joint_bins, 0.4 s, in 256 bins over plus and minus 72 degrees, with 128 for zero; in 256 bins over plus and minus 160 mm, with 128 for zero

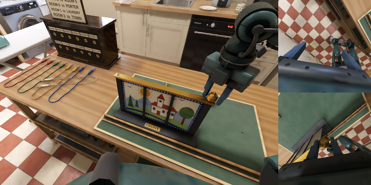R joints 113 73 -101 128 -78 95 117, 340 -289 1041, 0 0 -100, -89 -45 0, 35. L joints 10 119 5 120 123 -89 28, 315 373 1135, 0 0 -100, 0 -100 0, 110. Torso joints 408. Base. Head -11 45. Camera 109 -15 1338, 69 -14 -71, -19 -98 0

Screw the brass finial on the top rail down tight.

131 127 125 128 129 127 40 81 128 128 128 128 128 128 128 255 128 128 128 128 128 128
